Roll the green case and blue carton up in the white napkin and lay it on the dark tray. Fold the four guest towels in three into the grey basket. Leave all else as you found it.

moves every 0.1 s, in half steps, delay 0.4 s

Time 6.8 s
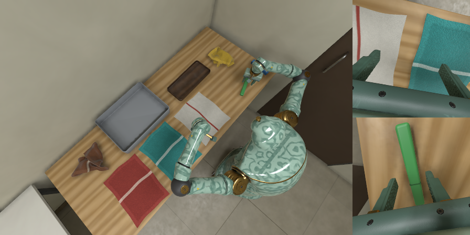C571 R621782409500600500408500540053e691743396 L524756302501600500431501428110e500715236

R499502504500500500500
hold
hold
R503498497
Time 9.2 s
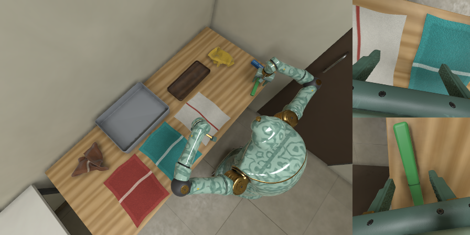C571 R641782409499600500411499545064e707746385 L524756302501600500431501428110e500715236

R500514500
R500522500
R500528500
R501530498
R501528498500502500500
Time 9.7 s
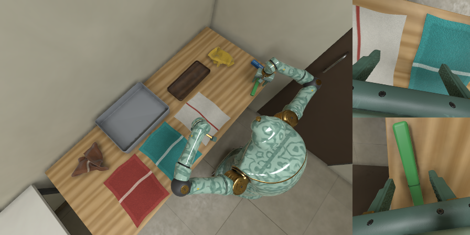C571 R641783409499600500411500545064e707747385 L524756302501600501431501428110e500715236

R500522500
R500514500
hold
hold
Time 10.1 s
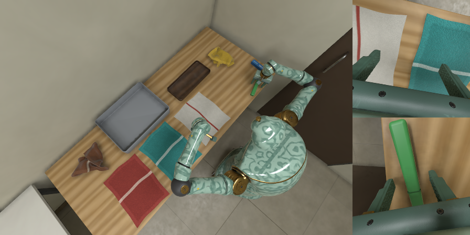C571 R641789409499600500411500545064e708747384 L524756302501600500431501428110e500715236

hold
R500500500
R500500500502500501497
hold
R503498499500500500497
hold
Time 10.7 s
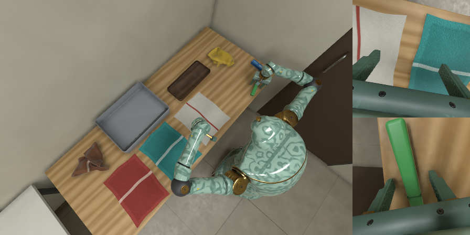C571 R641792409500600499411500546064e708747384 L524756302501600500431501428110e500715236

R500498500500500500497
hold
R501500498500500500497
hold
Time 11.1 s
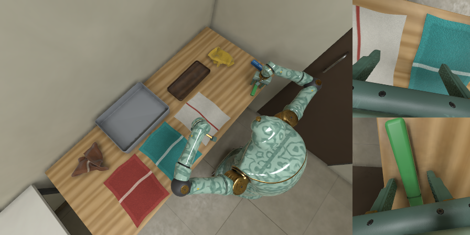C571 R641792409499600500411499546058e708747384 L524756302501600500431501428110e500715236

R501500498500500500497
R500498500
R500498500500500500497
hold
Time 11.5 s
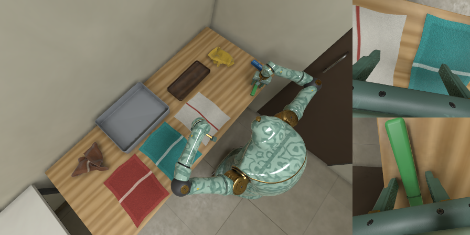C571 R641792409499600500411500546052e708747384 L524756302501600500431501428110e500715236

R501498498500500500497
hold
R500500500500500500497
R502500501
